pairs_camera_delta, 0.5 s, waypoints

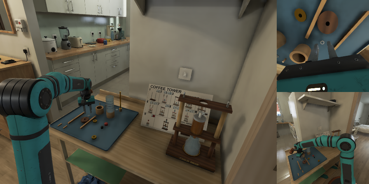R -375 147 1102, -4 89 45, -94 12 -32, 29. Base. Camera 676, 4 -90 -44

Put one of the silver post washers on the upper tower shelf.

position x=+0 y=+22 z=+15 rotation rx=-0.3 ry=+0.2 rz=+0.6 | base forward=+0 left=+0 turn_left=+0.0
